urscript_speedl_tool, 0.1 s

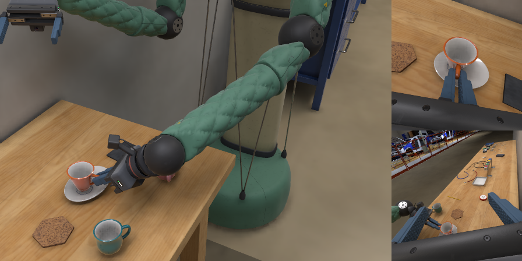R -374 421 909, 7 26 -96, -100 -1 -8, 110. L -208 710 753, -77 59 25, 32 0 95, 8. Camera 767, 2 60 80, 100 -3 0

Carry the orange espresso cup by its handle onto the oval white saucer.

speedl(in_tool([0.000, 0.000, 0.000, 0.00, 0.00, 0.00]), a=5) # right
rq_move(0) # right
speedl(in_tool([-0.020, -0.004, 0.012, 0.00, 0.00, 0.00]), a=5) # left
rq_move(255) # left
